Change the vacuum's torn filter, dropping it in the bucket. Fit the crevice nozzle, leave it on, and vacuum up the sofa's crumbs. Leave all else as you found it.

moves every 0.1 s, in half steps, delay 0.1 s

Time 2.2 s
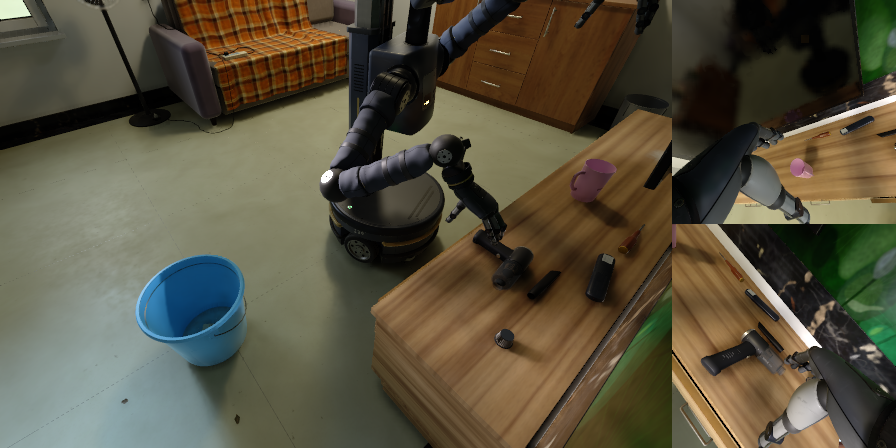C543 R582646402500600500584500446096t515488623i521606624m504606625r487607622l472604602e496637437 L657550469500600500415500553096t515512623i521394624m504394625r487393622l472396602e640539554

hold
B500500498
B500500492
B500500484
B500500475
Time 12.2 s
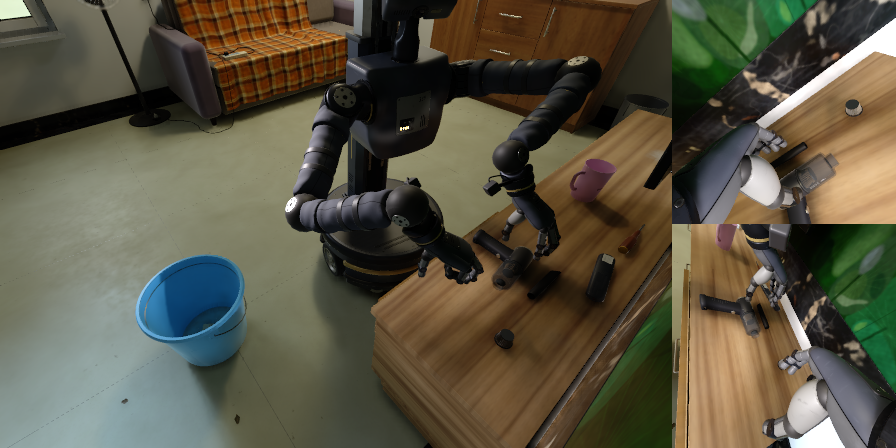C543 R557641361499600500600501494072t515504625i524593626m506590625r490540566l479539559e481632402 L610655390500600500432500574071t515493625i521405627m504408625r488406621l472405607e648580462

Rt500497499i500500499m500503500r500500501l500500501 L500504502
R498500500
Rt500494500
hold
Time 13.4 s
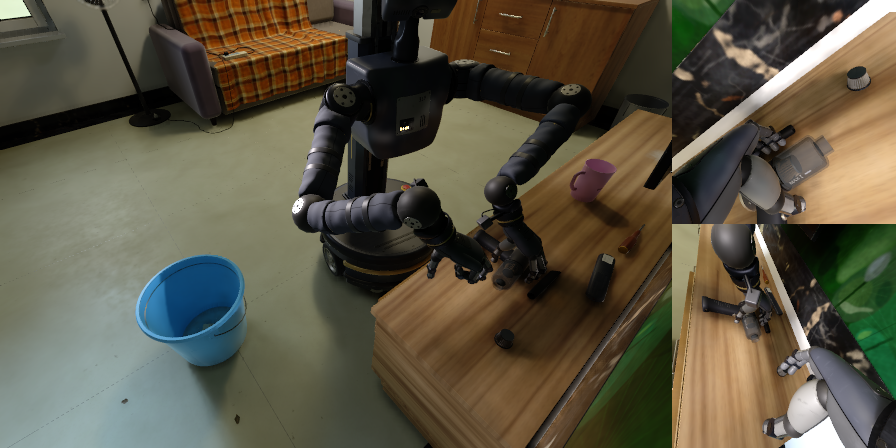C543 R558641361500600500600500495075t515502625i524592625m506592625r490540566l479539560e481632402 L613677391500600500430500572078t515500624i521407625m504407625r488406621l472405607e649596460

L498506500
hold
L500500500t500496500i500505500m500504500r500504500l500509502
Lt500495500i500506500m500505500r500505500l500511502
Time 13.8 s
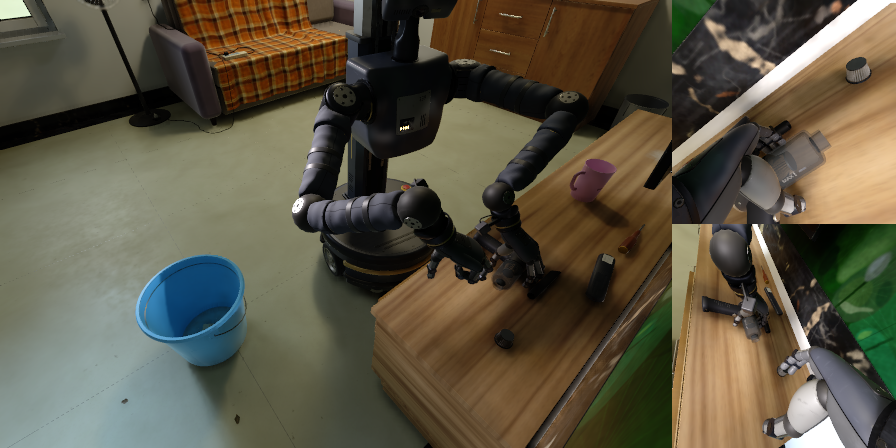C543 R558641361500600500600500495075t515502625i524592625m506592625r490540566l479539560e481632402 L613679391500600500430500572077t515499624i521408625m504408625r488407621l472407608e649596460

Lt500495500i500506500m500505500r500505500l500510502
Lt500495500i500506500m500505500r500505500l500506500
Lt500495500i500506500m500505500r500505500l500506500
Lt500495500i500506500m500505500r500505500
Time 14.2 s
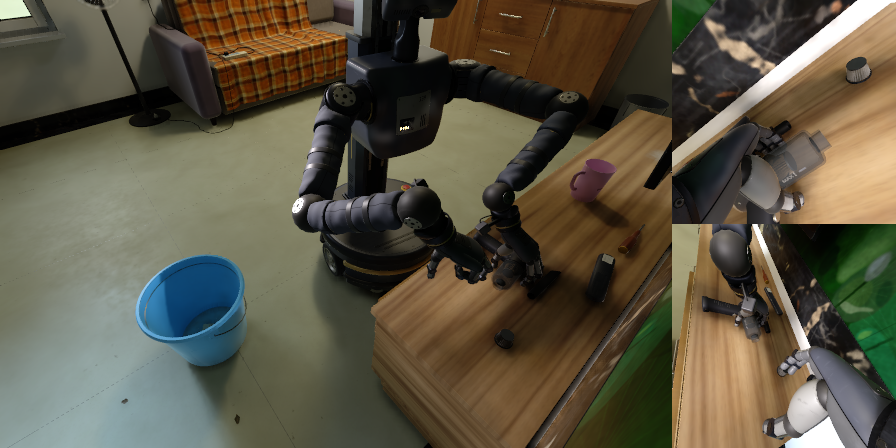C543 R558641361500600500600500495075t515502625i524592625m506592625r490540566l479539560e481632402 L613679391500600500430500572061t515492624i521417625m504415625r488414621l472420609e649596460

Lt500496500i500505500m500505500r500505500l500506500
Lt500495500i500505500m500505500r500505500l500506500
Lt500495500i500505500m500505500r500505500l500506500
Li500505500m500505500r500505500l501500500
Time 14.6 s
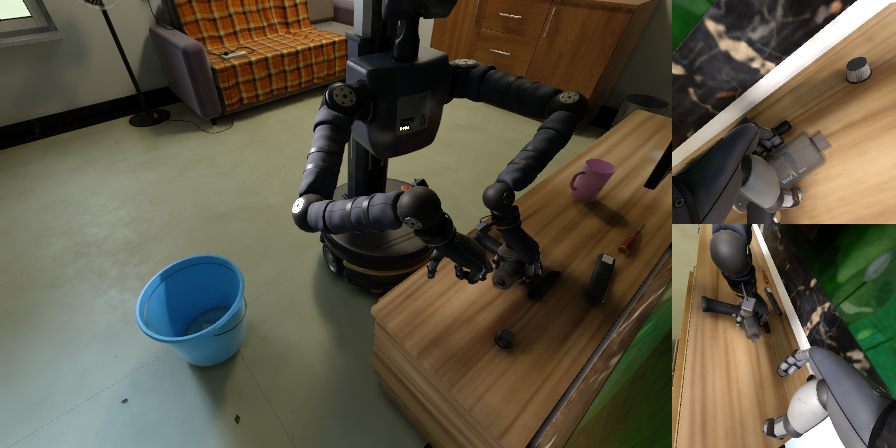C543 R558641361500600500600500495075t515502625i524592625m506592625r490540566l479539560e481632402 L613679391500600500430500572051t515487624i521422625m504420625r488420621l472425609e649596460

Lt500496500i500505500m500505500r500505500
Lt500501500i500504500m500505500r500505500
Lt500501500i500504500m500505500r500505500l500499500
Li500504500m500505500r500505500
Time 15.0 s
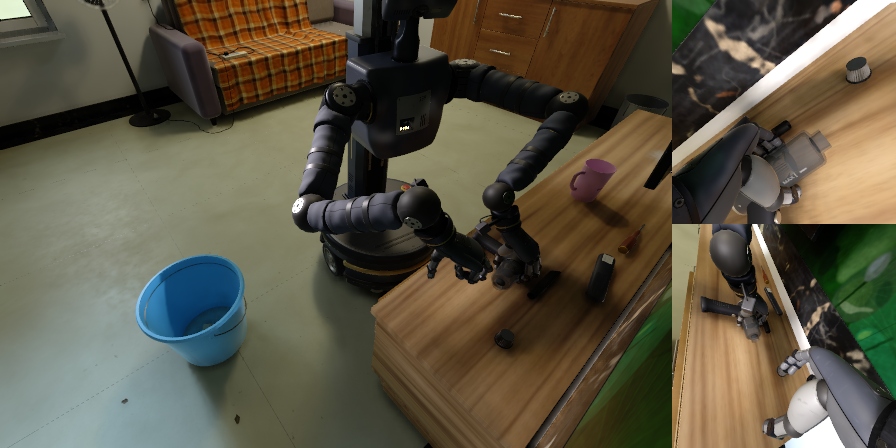C543 R558641361500600500600500495075t515502625i524592625m506592625r490540566l479539560e481632402 L613679391500600500430500572045t515487624i521427625m504426625r488426622l473423609e649596460

Li500504500m500505500r500505500
Li500499500m500505500r499500500
Lm500505500
Lt500491499i500503499m500502499r500501500
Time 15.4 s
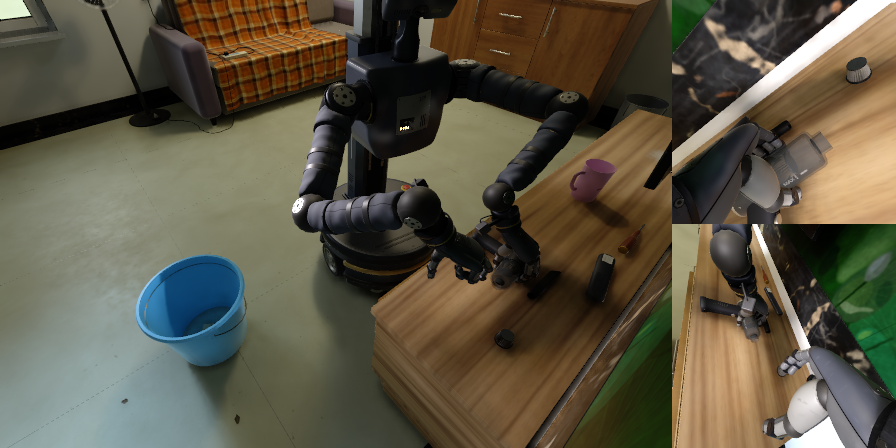C543 R558641361500600500600500495075t515502625i524592625m506592625r490540566l479539560e481632402 L613679391500600500430500572043t515488624i521428625m504431626r487427622l473423609e649596460

Lt502475496i500513498m500505498r500503499l500501500
Lt503460489i500520495m500509496r501505499l500502500
Lt503458486i500522493m500512495r501506499
Lt503459486i499524492m500515495l500502500
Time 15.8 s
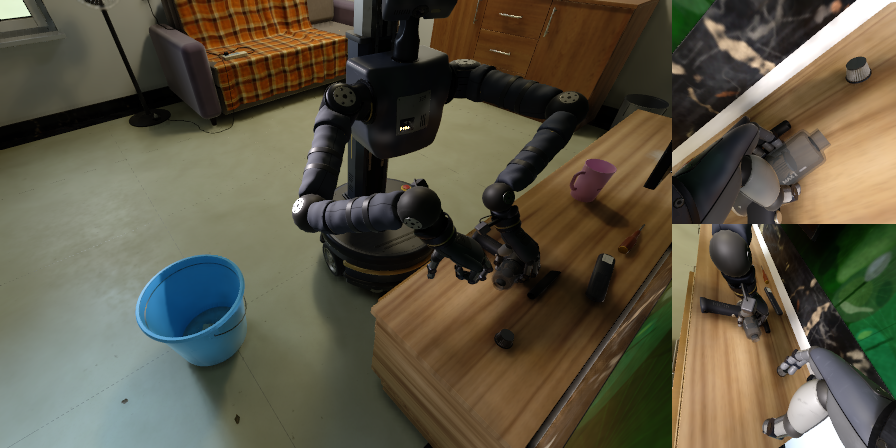C543 R558641361500600500600500495075t515502625i524592625m506592625r490540566l479539560e481632402 L613679391500600500430500572035t516481624i521431625m504431625r488428621l473425609e649596460

Li499524492r500507499l500502500
Li499523493m500515495r500508498l500504500
Lr500507498
hold
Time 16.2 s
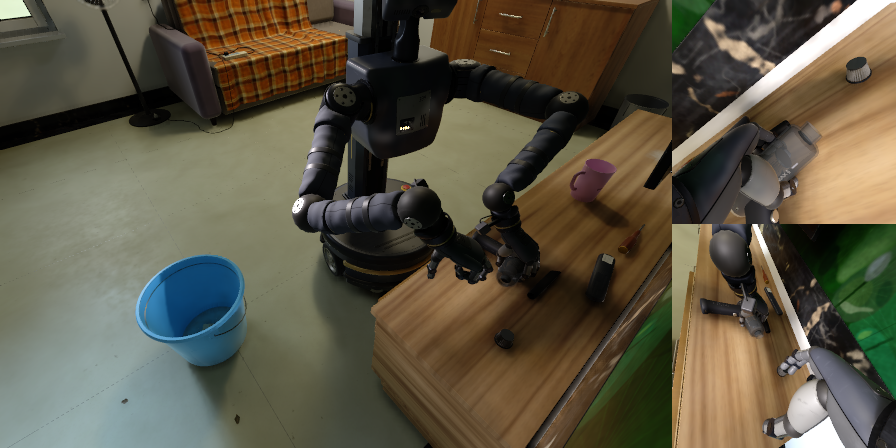C543 R558641361500600500600500495075t515502625i524592625m506592625r490540566l479539560e481632402 L613679391500600500430500572025t517475623i521435624m504436625r488431621l472426609e649596460

Li499522493r500507498l501504500
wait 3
Lt501466488l501504500
L500494500
hold
hold
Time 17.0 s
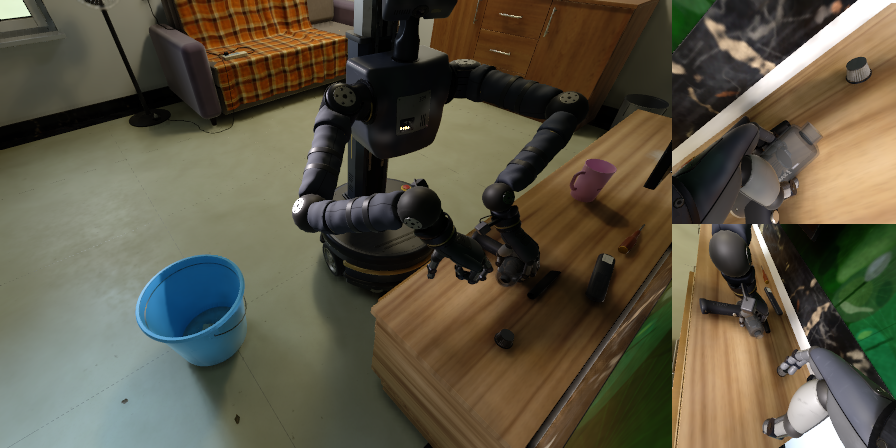C543 R558641361500600500600500495075t515502625i524592625m506592625r490540566l479539560e481632402 L613679391500600500430500572025t517476623i522435624m503437624r487432621l473427609e649596460

hold
L501474504498498500500
L501450506494496501500
L502440508492496502500t500466488m501511496r501507498
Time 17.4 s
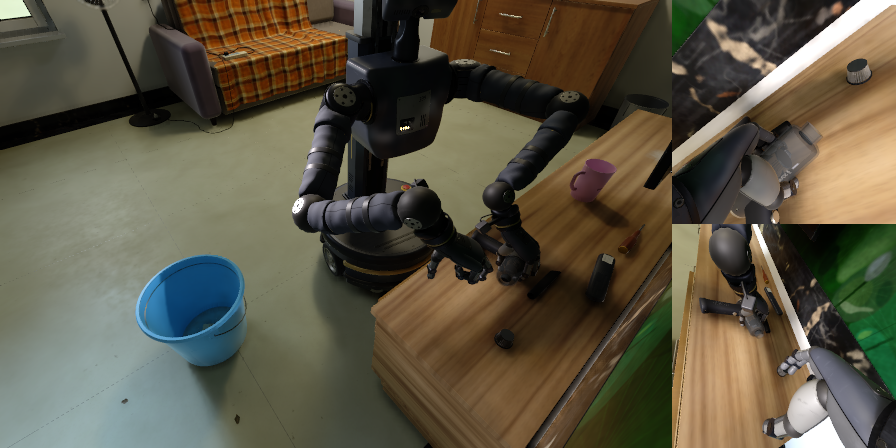C543 R558641361500600500600500495075t515502625i524592625m506592625r490540566l479539560e481632402 L613675391500600498429501571025t517476623i522435624m503437624r487432621l473427609e650594461

L502444510492494502500
L502448510488492503500e512470514
L501454514484492504500e517474518
L502458518479490505500e525484525
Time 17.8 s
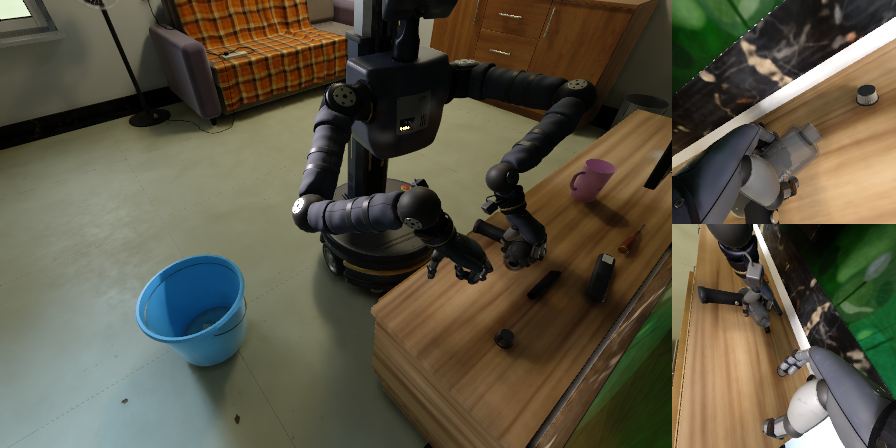C543 R558641361500600500600500495075t515502625i524592625m506592625r490540566l479539560e481632402 L614664393498599489426506567024t516476623i522435624m504437625r488432621l473427609e654588465

L505462521475486508500e525492525
L506466523473484509500e525496525
L504468526471484507500e522498523
L504470526469484508500
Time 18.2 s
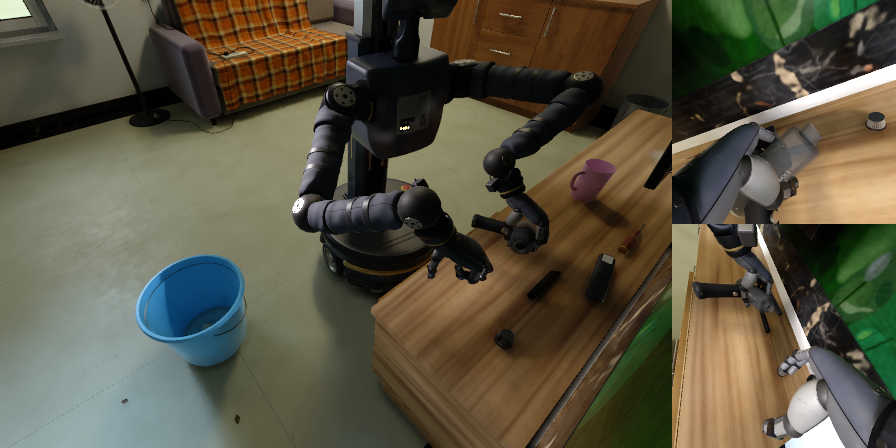C543 R558641361500600500600500495075t515502625i524592625m506592625r490540566l479539560e481632402 L614655398494594465418515555024t516476623i522435624m504437625r488432621l473427609e659587471

L506472525469484510500
L504474526471484509500
L504478526471484507500t499466488l502503499
L504482524471484507500
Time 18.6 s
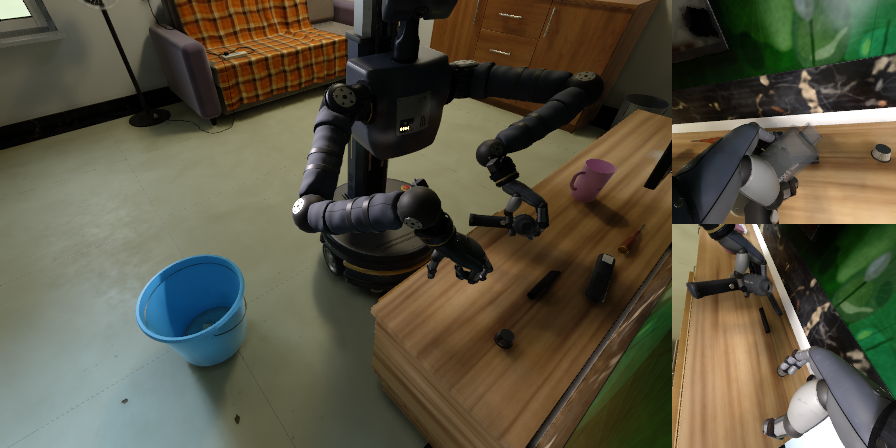C543 R558641361500600500600500495075t515502625i524592625m506592625r490540566l479539560e481632402 L615649402494584446411521542024t516476623i522435624m504437625r488432621l473426609e663590474

L504486524471484509500
L504488524469484510500e511558510
L502492524469484508500e510584514
L504498524469484508500e506584515
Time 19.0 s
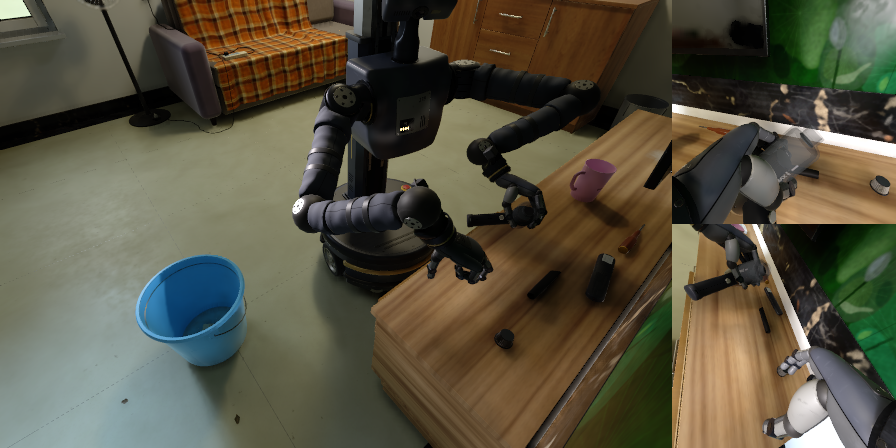C543 R558641361500600500600500495075t515502625i524592625m506592625r490540566l479539560e481632402 L616646406497568427406522525024t514476623i522436624m504438625r488432621l474425609e665603477

L504500524469484508500t503466489i498520493e500582516
L504504524469482510500e494586518
L503504522469484510500e489586521
L501506522469484508500e483610537
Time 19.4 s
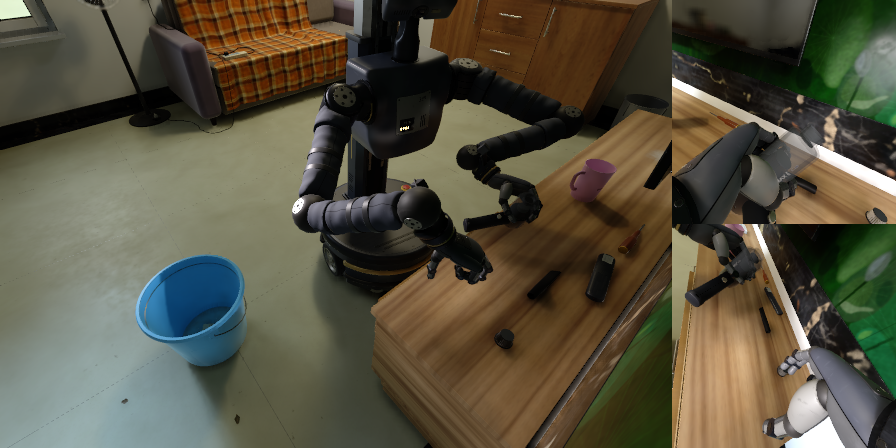C543 R558641361500600500600500495075t515502625i524592625m506592625r490540566l479539560e481632402 L618645411503548413402520507024t514476623i520436624m504438625r488432621l474425609e664621481

L501508522469484508500l500504500e474622552
L504510524469484508500e470608553
L503512522467484508500e468586545
L501524520468484510500e464576544
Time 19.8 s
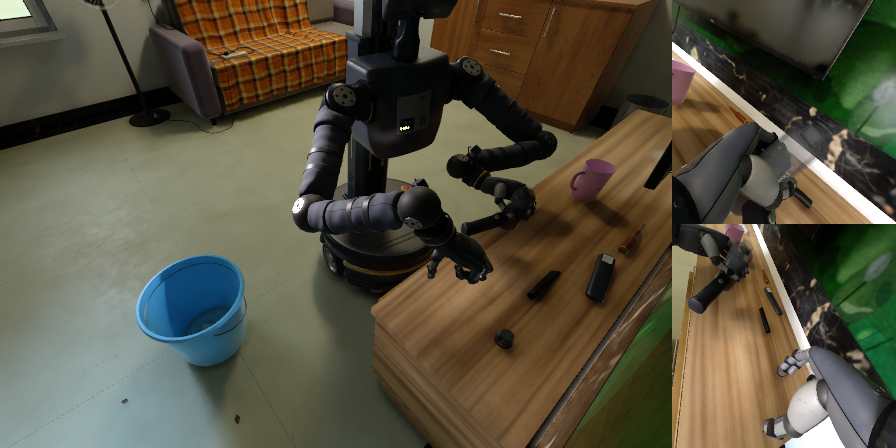C543 R558641361500600500600500495075t515502625i524592625m506592625r490540566l479539560e481632402 L619647416513527405401514491024t514476623i520436624m504438625r488433621l473426609e658645492

L501534518469484508500t504467489m501509496l500505500e461568543
L499524513481490505500e474542527
L499506504
hold
